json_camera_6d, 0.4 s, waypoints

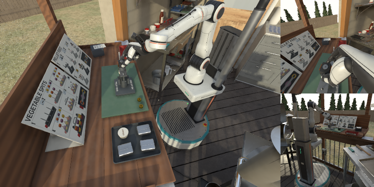R -115 -202 864, -64 62 45, -19 -70 69, 26, tips 21 33 176, 22 97 178, 9 63 90, -14 58 81, -31 59 73. Base. Camera 1649, 0 -70 -71
{"arm": {"position": [-0.115, -0.202, 0.864], "rotation": [-0.748, -0.350, -0.564, -0.193, -0.698, 0.689], "gripper": 0.026, "thumb": [0.021, 0.033, 0.176], "index": [0.022, 0.097, 0.178], "middle": [0.009, 0.063, 0.090], "ring": [-0.014, 0.058, 0.081], "little": [-0.031, 0.059, 0.073]}, "base": [0.000, 0.000, 0.000]}

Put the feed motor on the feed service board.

{"arm": {"position": [-0.128, -0.212, 0.809], "rotation": [-0.745, -0.353, -0.566, -0.193, -0.698, 0.689], "gripper": 0.011, "thumb": [0.025, 0.070, 0.165], "index": [0.027, 0.062, 0.166], "middle": [0.009, 0.064, 0.089], "ring": [-0.015, 0.060, 0.080], "little": [-0.030, 0.059, 0.072]}, "base": [0.000, 0.000, 0.000]}
